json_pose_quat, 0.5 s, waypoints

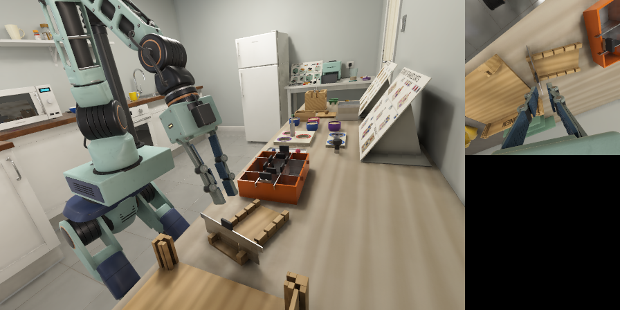R 473 -53 138, 37 -7 -93, 21 98 1, 24. Base. Camera 716 -364 366, -52 77 -37, 85 51 -13
{"arm": {"position": [0.473, -0.053, 0.138], "rotation": [0.190, 0.105, 0.976, -0.016], "gripper": 0.024}, "base": [0.000, 0.000, 0.000]}

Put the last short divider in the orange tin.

{"arm": {"position": [0.473, -0.066, 0.127], "rotation": [0.190, 0.114, 0.975, -0.017]}}
